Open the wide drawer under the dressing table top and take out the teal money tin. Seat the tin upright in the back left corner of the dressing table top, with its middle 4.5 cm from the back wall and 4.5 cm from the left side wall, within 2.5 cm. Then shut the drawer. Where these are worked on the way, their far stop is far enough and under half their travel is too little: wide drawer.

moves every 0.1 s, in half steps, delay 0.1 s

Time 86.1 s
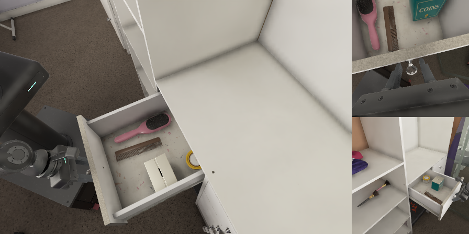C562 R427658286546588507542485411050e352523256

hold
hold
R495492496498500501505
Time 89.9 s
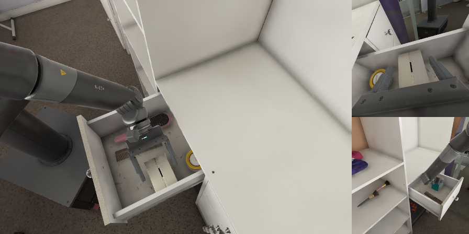C562 R481654283537552423410500456094e414540296

R500534500
R500524500
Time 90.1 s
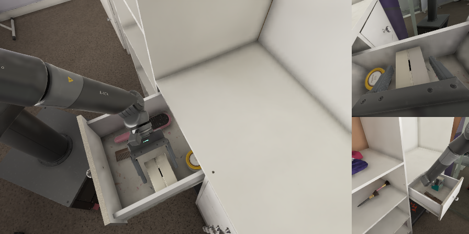C562 R481657283537552423410500456094e414542296

R500512500
hold
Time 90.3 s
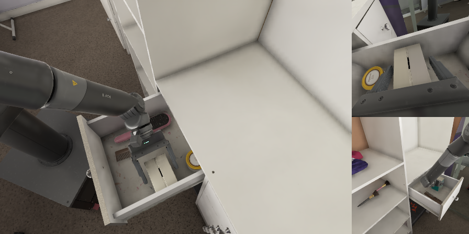C562 R481659283537552423410500456094e416544296

hold
R500498500500500500460
R500500500500500500460
R500500500500500500460
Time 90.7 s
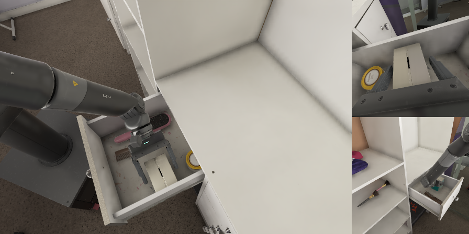C562 R481659283537552423410500456094e416544296

hold
hold
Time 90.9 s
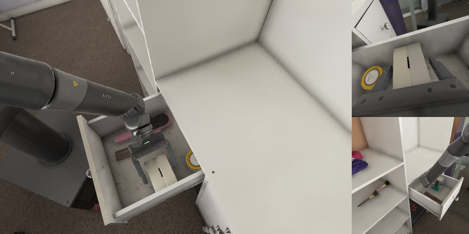C562 R481660283537552423410500456090e416545296

R500498500500500500460
R500498500500500500460
